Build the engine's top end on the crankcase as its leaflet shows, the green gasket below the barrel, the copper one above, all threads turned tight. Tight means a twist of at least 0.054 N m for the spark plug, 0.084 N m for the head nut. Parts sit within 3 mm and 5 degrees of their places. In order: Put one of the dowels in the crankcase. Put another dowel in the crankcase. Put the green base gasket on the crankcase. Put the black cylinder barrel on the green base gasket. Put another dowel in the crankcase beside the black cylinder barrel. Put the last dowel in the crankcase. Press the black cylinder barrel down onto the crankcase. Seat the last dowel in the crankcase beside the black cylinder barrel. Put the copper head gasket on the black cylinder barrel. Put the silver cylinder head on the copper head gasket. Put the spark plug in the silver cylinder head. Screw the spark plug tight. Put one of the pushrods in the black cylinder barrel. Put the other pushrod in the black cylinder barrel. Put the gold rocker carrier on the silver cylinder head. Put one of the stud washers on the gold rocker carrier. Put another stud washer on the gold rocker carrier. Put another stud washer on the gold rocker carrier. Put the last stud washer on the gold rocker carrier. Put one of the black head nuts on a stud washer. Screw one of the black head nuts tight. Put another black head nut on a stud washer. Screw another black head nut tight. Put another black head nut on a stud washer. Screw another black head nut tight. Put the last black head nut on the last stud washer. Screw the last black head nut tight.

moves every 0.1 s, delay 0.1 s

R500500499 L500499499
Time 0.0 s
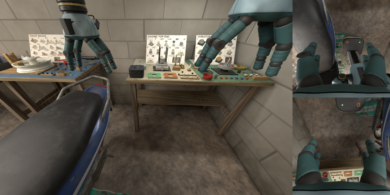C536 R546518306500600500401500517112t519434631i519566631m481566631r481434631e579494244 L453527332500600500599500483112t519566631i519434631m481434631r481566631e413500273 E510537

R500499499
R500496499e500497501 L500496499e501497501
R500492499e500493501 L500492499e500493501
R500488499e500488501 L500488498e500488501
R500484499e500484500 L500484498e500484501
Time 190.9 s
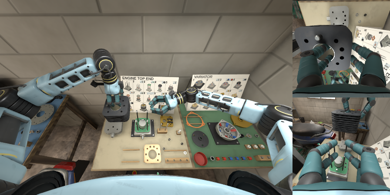C551 R507615324406525478477498597017t519484631i519516631m481516631r481484631e604571281 L460603329500600496499504600043t519528630i519469631m481470631r481529630e397561289 E500552

R475499498490500497500e482495519 Le501496501
R470501498e480496519
R471507497e479501517
R477515497e481507512 L500494498498500500500
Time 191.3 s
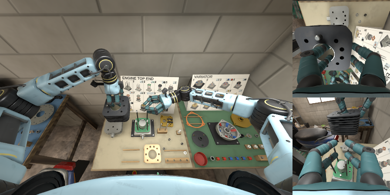C551 R498615324407526475477510597017t519484631i519516631m481516631r481484631e600569286 L459603329500600496499504600043t519528630i519469631m481470631r481529630e397561289 E500552

R486523498e483513507
R494530498
R499533498
R501535498
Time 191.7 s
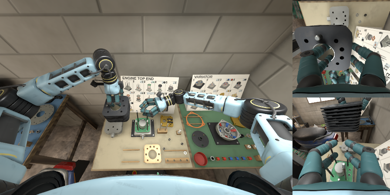C551 R494623324407525475477510597017t519484631i519516631m481516631r481484631e594573289 L459603329500600496499504600043t519528630i519469631m481470631r481529630e397561289 E500552

R500535497
R500535497
R500533498
R501528498
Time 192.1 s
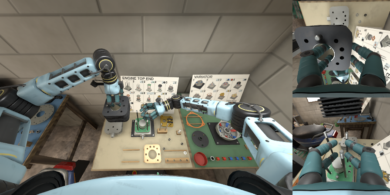C551 R493635324407525475477510597017t519484631i519516631m481516631r481484631e590579289 L459603329500600496499504600043t519528630i519469631m481470631r481529630e397561289 E500552

R501519498
hold
hold
hold
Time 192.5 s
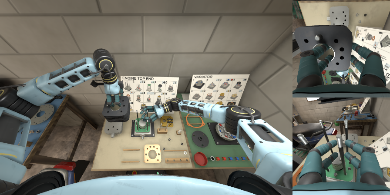C551 R494641324407525475477510597017t519484631i519516631m481516631r481484631e586583289 L459603329500600496499504600043t519528630i519469631m481470631r481529630e397561289 E500552

hold
R501504498
R501508498
R501508498
R501504498500500500500
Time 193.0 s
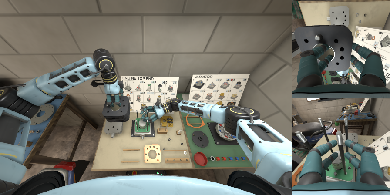C551 R494643324407526475477510597017t519484631i519516631m481516631r481484631e585584289 L459603329500600496499504600043t519528630i519469631m481470631r481529630e397561289 E500552

hold
hold
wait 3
R501501497
R501503496
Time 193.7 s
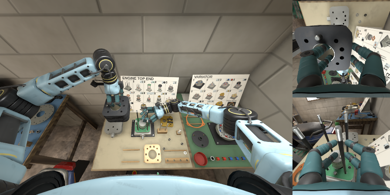C551 R494644324407526475477510597017t519484631i519516631m481516631r481484631e585585289 L459603329500600496499504600043t519528630i519469631m481470631r481529630e397561289 E500552

R501505496
R501506496
R501506497
R501504498
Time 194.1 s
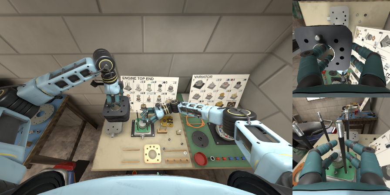C551 R494646323407526475477511597017t519484631i519516631m481516631r481484631e584586288 L459603329500600496499504600043t519528630i519469631m481470631r481529630e397561289 E500552

R500502498
hold
hold
Rt500505500i500495500m500495500r500505500
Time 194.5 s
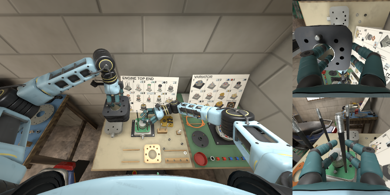C551 R494647323407526475477511597017t519484631i519516631m481516631r481484631e583587288 L459603329500600496499504600043t519528630i519469631m481470631r481529630e397561289 E500552

hold
Rt500505500i500495500m500495500r500505500
Rt500506500i500495500m500495500r500506500
Rt500505500i500495500m500495500r500506500
Rt500506500i500495500m500499500r500507499
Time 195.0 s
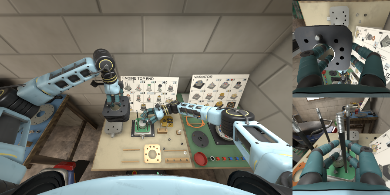C551 R494647323407526475477511597006t519489631i519511631m481512631r481487632e583587288 L459603329500600496499504600043t519528630i519469631m481470631r481529630e397561289 E500552

Ri500495500r500502499
Rt500502499i500498499m500495498r500506497
Rt500504497i500493496m500489495r500511495
Rt500502498i500496497m500492497r500508497
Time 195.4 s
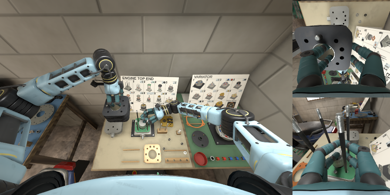C551 R494647323407526475477511597000t519494632i519508632m481512632r481488632e583587288 L459603329500600496499504600043t519528630i519469631m481470631r481529630e397561289 E500552

Rr500508497
hold
Ri500497499
R501499499
R501497499
R501496499
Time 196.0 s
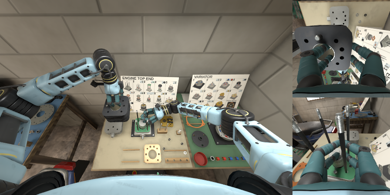C551 R494647323407526475477511597000t519494630i519507630m481510631r481488632e583587288 L459603329500600496499504600043t519528630i519469631m481470631r481529630e397561289 E500552

R501494498
R501494498
hold
hold
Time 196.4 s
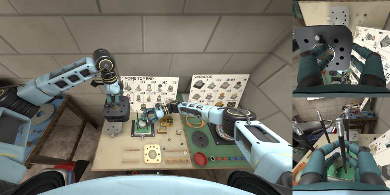C551 R494646323407526475477510597000t519494630i519507630m481510631r481489632e584586288 L459603329500600496499504600043t519528630i519469631m481470631r481529630e397561289 E500552

hold
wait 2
R501491498
R501484497
R501476497
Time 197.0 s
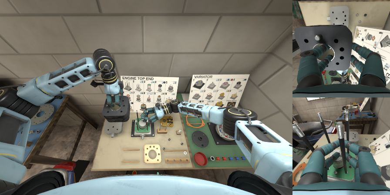C551 R494644323407526475477510597000t519494630i519507630m481510631r481489632e585585288 L459603329500600496499504600043t519528630i519469631m481470631r481529630e397561289 E500552

R501472497
R501466498
R500461498
R500457498
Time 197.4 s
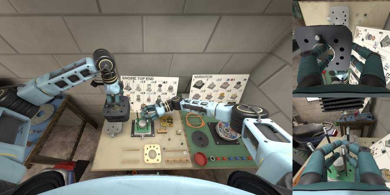C551 R494635323407526475477510597000t519494630i519507630m481510631r481489632e589581289 L459603329500600496499504600043t519528630i519469631m481470631r481529630e397561289 E500552

R501455498
R501455498
R501457498e510473504
R501466498e505474506
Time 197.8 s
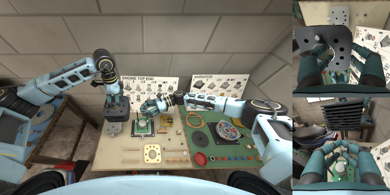C551 R494621323407526476478510597000t519494630i519507630m481510631r481489632e595573289 L459603329500600496499504600043t519528630i519469631m481470631r481529630e397561289 E500552

R503477498e503479505
R517487498e508486498
R532494498e515490491
R547497499501499500500
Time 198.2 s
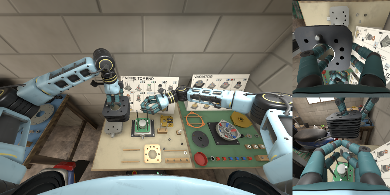C551 R497613323407526475477510597000t519494630i519507630m481510631r481489632e598565289 L460603329500600496499504600043t519528630i519469631m481470631r481529630e397561289 E500552

R552499498504499500500
R545499496513496499500
R532499494522494498500
R518499492530491497500
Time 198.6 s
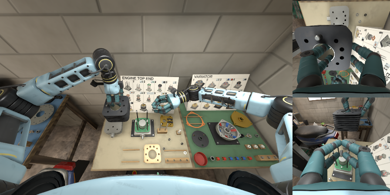C551 R511613323407528476476503597000t519494630i519507630m481511631r481489632e605562284 L459602329500600496499504600043t519528630i519469631m481470631r481529630e397561289 E500552

R510499492534490497500
R506499492535488496500
R505500492535487496500
R505501492534486495500
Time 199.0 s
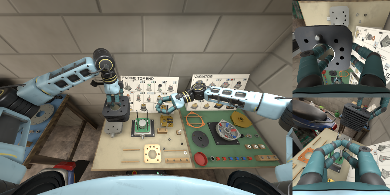C551 R515613321411540479465469588000t519494630i519507630m481511631r481489632e609559279 L459603329500600496499504600043t519528630i519469631m481470631r481529630e397561289 E500552

R505501492533486495500
R506502493533484495500
R506502493533483495500
R506502494532482494500
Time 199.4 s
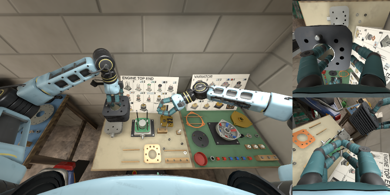C551 R517615319417553482449441563000t519494630i519507630m481511631r481489632e612557277 L459602329500600496499504600043t519528630i519469631m481470631r481529630e397561289 E500552

R506502494531482494500
R506502495530481493500
R507502495530480493500 L502494498
R507503496529478493500 L512494498
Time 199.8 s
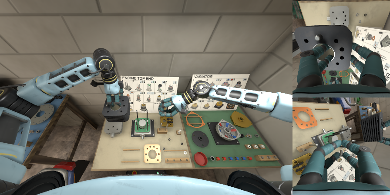C551 R519616318424564486435429527000t519494630i519507630m481511631r481489632e613555275 L459603329500600496499504600043t519528630i519469631m481470631r481529630e397561289 E500552

R507503496529477493500 L523494498
R507503498528477492500 L534495498
R508502498527476491500 L540495498
R508502499526476491500 L543495498
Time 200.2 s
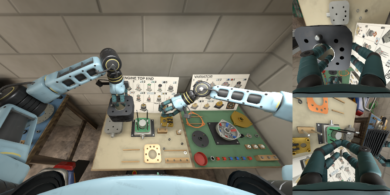C551 R522617318433574491428433486000t519494630i519507630m481511631r481489632e614553274 L467603329500600496499504600043t519528630i519469631m481470631r481529630e401561292 E500552

R508501498525475491500 L544494498
R507501499524474490500 L543494498
R507500499523473490500 L542495498
R507500500522472489500 L536499498
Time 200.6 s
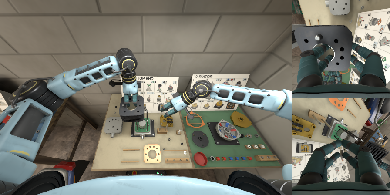C551 R524618318443582495431450448000t519494630i519507630m481511631r481489632e613552274 L481603329499600496499504600043t519528630i519469631m481470631r481529630e412561298 E500552

R506500501521472489500 L529503498
R506499501521472489500 L518507498
R506499502520471488500 L508509498
R505500502519471488500 L501505498
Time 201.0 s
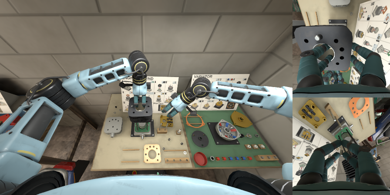C551 R527619319455589500448474418000t519494630i519507630m481511631r481489632e612550276 L490605329499600496499504600043t519528630i519469631m481470631r481529630e421562301 E500552

R504502502517470487500
R504508502516470487500e489495513
R504514502514471487500e490496513
R504517502512474489500e489498513
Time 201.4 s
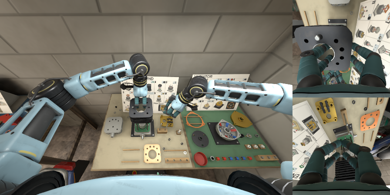C551 R529620321467594504478497403000t519494630i519507630m481511631r481489632e611549278 L491607329500600496499504600043t519528630i519469631m481470631r481529630e421563301 E500552

R503515501510480491500
R501510500506487494500
L499495497
hold
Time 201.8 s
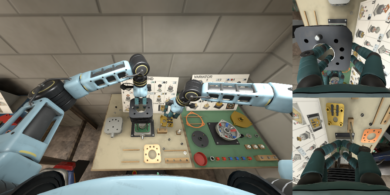C551 R530626322475597507500508400000t519494630i519507630m481511631r481489632e608549281 L491608329500600496499504600043t519528630i519469631m481470631r481529630e421563301 E500552

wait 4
L500494498
R499499498
hold
hold
L500496499498501501500
L500497499498501502500
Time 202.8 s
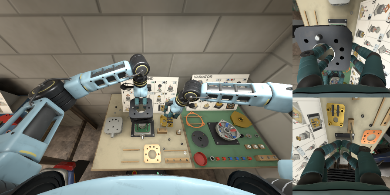C551 R530626322475597507501508400000t519494630i519507630m481511631r481489632e607549282 L491608329500600496499504600043t519528630i519469631m481470631r481529630e421563301 E500552

L500498499
L500500498498501501500
L500501498
L499502498
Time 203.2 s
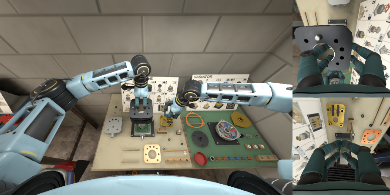C551 R530626322475597507501508400000t519494630i519507630m481511631r481489632e607549282 L491609329498600495500505600043t519528630i519469631m481470631r481529630e422563301 E500552

L499502498
L499502498
hold
hold
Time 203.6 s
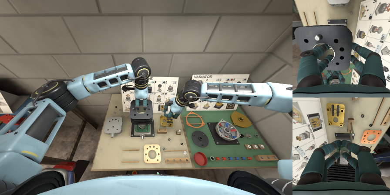C551 R530626322475597507501508400000t519494630i519507630m481511631r481489632e607549282 L491612329498600495500505600043t519528630i519469631m481470631r481529630e422564301 E500552

hold
hold
L499505498
L499517498
R499499498 L499527498
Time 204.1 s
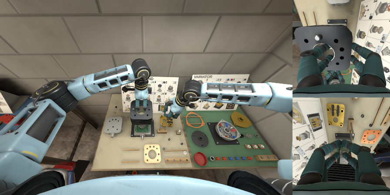C551 R530626322475597507501508400000t519494630i519507630m481511631r481489632e607549282 L491614329498600496500505600043t519528630i519469631m481470631r481529630e422565301 E500552

L499530498
L499531498
L499532498
L499532498
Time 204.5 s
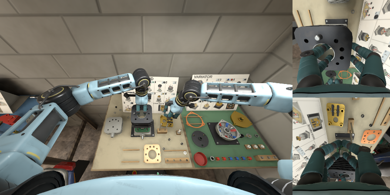C551 R530626322475597507501508400000t519494630i519507630m481511631r481489632e607549282 L491625329498600495500505600043t519528630i519469631m481470631r481529630e423570300 E500552

L499532498
L499532497
L499531497
L499525497
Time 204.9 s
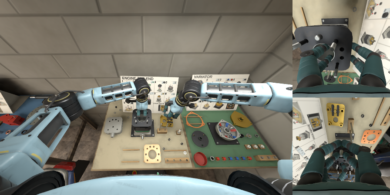C551 R530626322475597507501508400000t519494630i519507630m481511631r481489632e607549282 L491638329498600495500505600043t519528630i519469631m481470631r481529630e424574298 E500552

L499518498
L500513498
L499514498501500500500t500475492i500539484m500538484r500463484
L499509498t500491498i500514497m500514497r500486497
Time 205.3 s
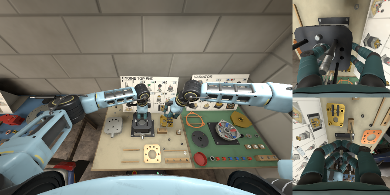C551 R530626322475597507501508400000t519494630i519507630m481511631r481489632e607549282 L491646329498600496500504600043t519528630i519469631m481470631r481529630e425578297 E500552

Lt500501500i500499500m500499500r500501500
Rt500503499i500495498m500491497r500509497 Lt500507501i500492501m500493501r500509501
Rt500506497i500491496m500486494r500514494 L499500498498502500500t501509501i500490500m500491500r500510501
Ri500490495m500485493r500516493
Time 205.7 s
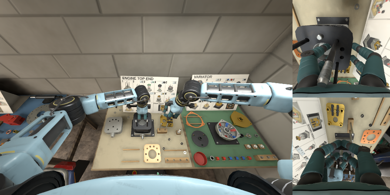C551 R530626322475597508501508400000t519494630i519506630m481511632r481489632e607549283 L491648330498600498499502600046t518531630i519469631m481469631r481532631e425579298 E500552

Ri500491495 Li500496500m500496500
Rt500503498i500495497m500488495r500512495 L499500498t500502501
Rt500501499i500499498m500491496r500509496
Rt500500499i500500499m500492497r500509497
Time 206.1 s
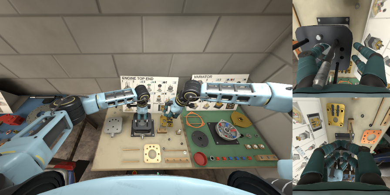C551 R530626322475597507501508400000t519494630i519505629m481510631r481489631e607549283 L491648330498600496500504600057t519536631i519463631m481463631r481536631e425579297 E500552

hold
Rt500504498i500495497m500486494r500514494
Rt500505497i500493496m500485493r500515493
Rt500505498i500493497r500515493
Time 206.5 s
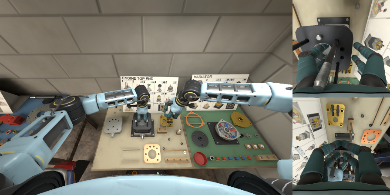C551 R530626322475597507501508400000t519494629i519506628m481511632r481490632e607549283 L491648330498600496500504600057t519537631i519463631m481463631r481536631e425579297 E500552

Rt500504498i500495497
Rt500501499i500499500m500489495r500511495
Rt500499500i500503501m500491497r500508497
L499498500
Rt500503498i500497498m500486494r500513494
Rt500505498i500494497m500484493r500515493
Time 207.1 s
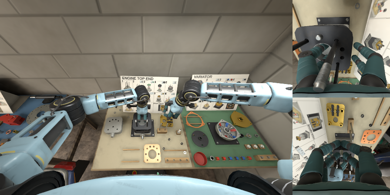C551 R530626322475597507501508400000t519492630i519507628m481511632r481489632e607549283 L491648330498600496500504600057t519537631i519463631m481463631r481536631e425579297 E500552

hold
hold
Rt500503498i500497498m500485493 L499490499
Rt500501499i500501500m500488495r500512495 L499480499
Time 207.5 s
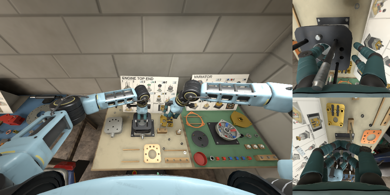C551 R530626322475597507501508400000t519493629i519504627m481510632r481490631e607549283 L491648330498600496500504600057t519537631i519463631m481463631r481536631e425579297 E500552

Rt500502498i500498499m500485493r500515494 L500468499
R497500498i500498499 L500459498
R488504497501499500500t500501499i500498499 L499448498
R478509496501498500500t500496502i500506502m500493497r500506497 L495441498
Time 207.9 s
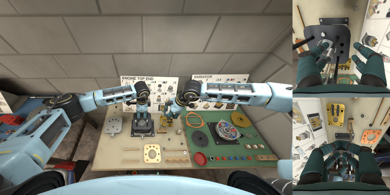C551 R530626322475597507501508400000t519494628i519505626m481510632r481490632e607549283 L491640330498600496500504600057t519537631i519463631m481464631r481536631e424576298 E500552

R467513496500497500500t500496502 L479443495500500500500
R461515495500496500500 L461452490
R457517494500496500500t500502499i500498499m500488495r500511495 L443469486501500499500
R458517494501496500500t500507497i500491497m500485493r500515493 L432485482
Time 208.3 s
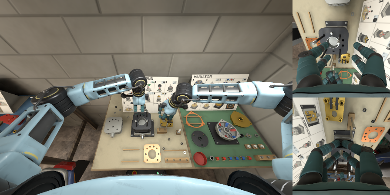C551 R521630321475597507504508400004t519490630i519509628m481511632r481489631e600551289 L486622329498600497500503600057t519537631i519463631m481463631r481536631e416569299 E500552

R465518494t500508497i500490497 L427501481501500500500
R474519496i500492498m500485493e477509514 L427512481501500500500
R483519497500499501500t500502500i500497500m500489495r500511496 L435522482
R489517498t500499501i500502502m500493498r500507498 L444527484500500500500
